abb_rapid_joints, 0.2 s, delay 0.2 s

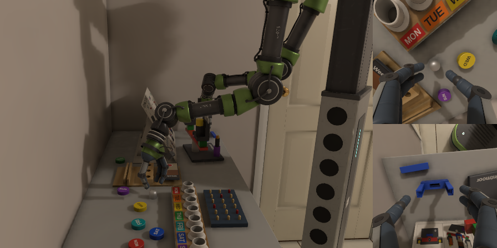R joints -15 14 67 -39 -66 -105, 570 -156 94, 0 0 -100, -67 75 0, 97, tips 0 -58 146, 12 56 147, -12 56 147. L joints 36 -3 82 -37 -58 -113, 363 496 63, -1 0 -100, 3 100 0, 42, tips 0 30 145, 12 -29 146, -12 -29 147. Torso joints 803. Base. Camera -334 1276 578, 56 -78 -28, -81 -59 2
T_ROB_R: MoveAbsJ [-14.9,13.6,67.3,-39.0,-65.9,-105.3], vmax, fine, tool0;
T_ROB_R: g_MoveTo 96.6;
T_ROB_R: Set_thumb [0.0,-57.6,145.6];
T_ROB_R: Set_index [11.5,55.9,146.6];
T_ROB_R: Set_middle [-11.5,56.3,146.6];
T_ROB_L: MoveAbsJ [35.9,-3.0,82.1,-37.2,-58.0,-113.5], vmax, fine, tool0;
T_ROB_L: g_MoveTo 41.8;
T_ROB_L: Set_thumb [0.0,30.1,145.2];
T_ROB_L: Set_index [11.5,-28.6,146.4];
T_ROB_L: Set_middle [-11.5,-29.1,146.9];
Set_torso [802.8];
Set_base [0.0,0.0,0.0];

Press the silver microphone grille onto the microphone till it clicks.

T_ROB_R: g_MoveTo 97.1;
T_ROB_R: Set_thumb [0.0,-57.9,145.6];
T_ROB_R: Set_index [11.5,56.2,146.5];
T_ROB_R: Set_middle [-11.5,56.5,147.0];
T_ROB_L: MoveAbsJ [36.0,-1.3,74.8,-39.5,-53.5,-109.4], vmax, fine, tool0;
T_ROB_L: g_MoveTo 42.0;
T_ROB_L: Set_thumb [0.0,29.4,145.2];
T_ROB_L: Set_index [11.5,-28.7,146.3];
T_ROB_L: Set_middle [-11.5,-29.2,146.9];
